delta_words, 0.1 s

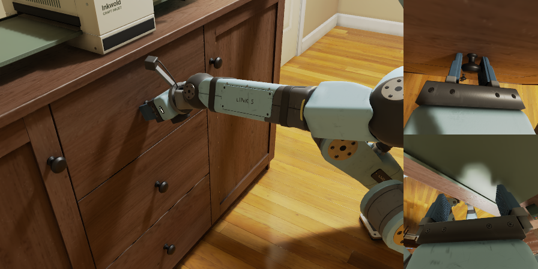R -76 255 1101, 0 100 0, -16 0 99, 94. L -139 490 852, -70 50 51, 58 0 81, 34. Camera 1186, -2 56 83, 100 4 0

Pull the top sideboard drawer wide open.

R right 0 L right 7 near 6 close 34
